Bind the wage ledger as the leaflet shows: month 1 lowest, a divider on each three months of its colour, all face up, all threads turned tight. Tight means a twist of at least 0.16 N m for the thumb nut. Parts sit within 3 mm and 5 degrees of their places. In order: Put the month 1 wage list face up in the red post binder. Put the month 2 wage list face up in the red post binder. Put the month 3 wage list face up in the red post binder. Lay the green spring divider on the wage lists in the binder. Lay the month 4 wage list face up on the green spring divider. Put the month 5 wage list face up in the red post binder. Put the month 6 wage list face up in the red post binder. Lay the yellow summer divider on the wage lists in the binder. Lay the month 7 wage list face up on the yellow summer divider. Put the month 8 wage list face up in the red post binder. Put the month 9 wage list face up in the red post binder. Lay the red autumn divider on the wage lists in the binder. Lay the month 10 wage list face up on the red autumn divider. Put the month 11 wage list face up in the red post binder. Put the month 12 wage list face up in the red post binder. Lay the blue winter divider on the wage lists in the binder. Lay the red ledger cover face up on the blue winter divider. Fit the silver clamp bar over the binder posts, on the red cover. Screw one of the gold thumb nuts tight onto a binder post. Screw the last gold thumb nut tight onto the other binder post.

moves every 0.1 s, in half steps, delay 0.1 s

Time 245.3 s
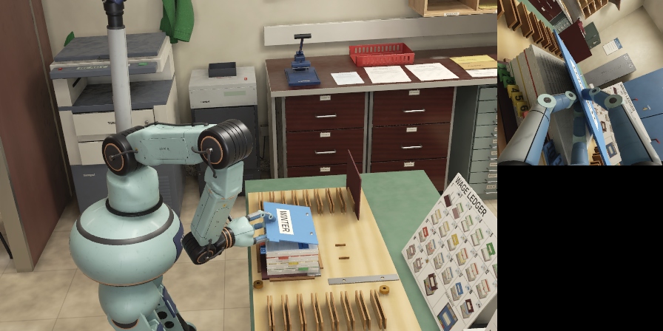C526 R503727625581511558555451432000t500494646i507505647m494502646e477639573

hold
hold
Rt500511494i485490490m514493491
Rt500501500i499500500m501500500
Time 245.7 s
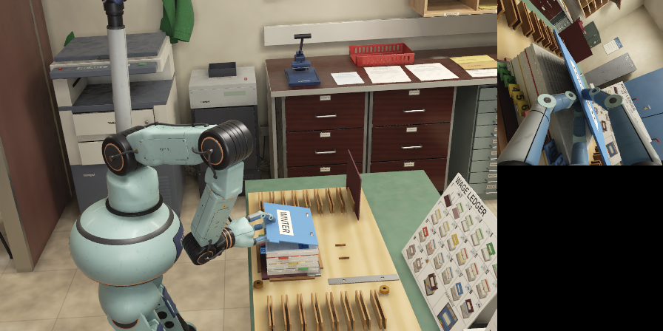C526 R503727625581511558555451432000t500494646i508505647m494502646e477639573

Rt500498500i502501500m498501500
Rt500496500i503502500m497502500
Rt500496499i503501499m497502499
hold
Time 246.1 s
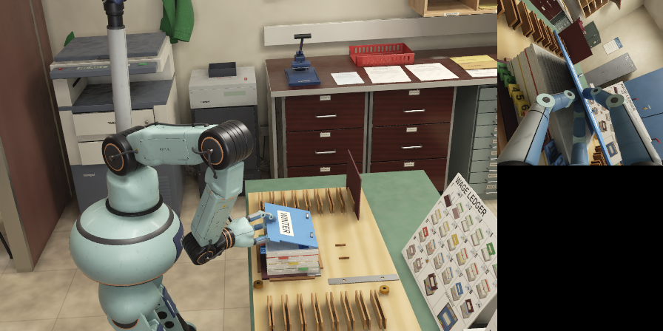C526 R503727625581511558555451432005t500490646i510508647m491503646e477639573

Rm498502500
R493498500t500497501i502501500m496503501
R482498499t500497501i502500500m496504501
R473502498t500496501m496505501
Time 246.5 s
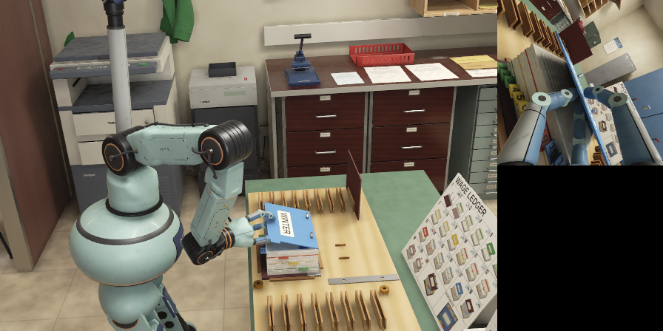C526 R501727625581511558555451432011t500487646i512508647m487505646e476639571

R468506500m497505500
R463504499t500494500i504502500m495506500
R458500501m495505500
R465484500499498502500
